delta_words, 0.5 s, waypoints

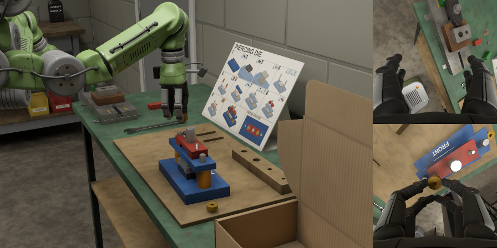R -45 431 1269, 1 100 0, -19 1 -98, 22, tips 18 -18 146, 18 19 146, -18 6 142, -18 -7 143. L -480 450 1803, 32 87 37, 94 -34 -1, 126, tips 18 74 147, 18 -74 147, -18 -74 147, -18 74 147. Base. Camera 616, -1 34 94, 100 4 0

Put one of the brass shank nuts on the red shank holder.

R left 16 down 24 away 3 cw 3 tipleft 1 close 15t500512496i500483494m500496498r500503498 L right 1 B500500500
